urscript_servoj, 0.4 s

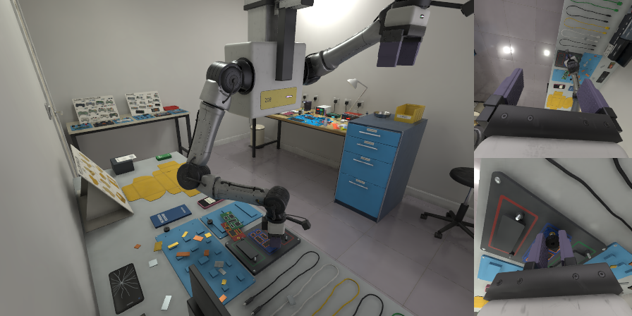R joints -6 26 -25 108 21 -91 -16, 324 -235 848, 1 1 -100, 72 -69 0, 22. L joints 117 6 -92 76 116 -97 71, 508 -52 1435, 0 0 -100, 0 -100 0, 94. Torso joints 528. Base. Camera 752 -704 1449, -74 54 -40, 59 80 -2
servoj([-0.0982, 0.4580, -0.4337, 1.8928, 0.3698, -1.5837, -0.2842]) # right
rq_move(195) # right
servoj([2.0423, 0.1038, -1.6127, 1.3195, 2.0254, -1.6932, 1.2343]) # left
rq_move(0) # left
set_torso([0.528])
set_base([0.000, 0.000, 0.0000])

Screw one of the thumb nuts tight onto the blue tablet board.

servoj([-0.0987, 0.4605, -0.4333, 1.8970, 0.3704, -1.5868, -0.2828]) # right
rq_move(226) # right
servoj([2.0429, 0.1032, -1.6122, 1.3181, 2.0259, -1.6941, 1.2339]) # left
set_base([0.000, 0.000, 0.0001])
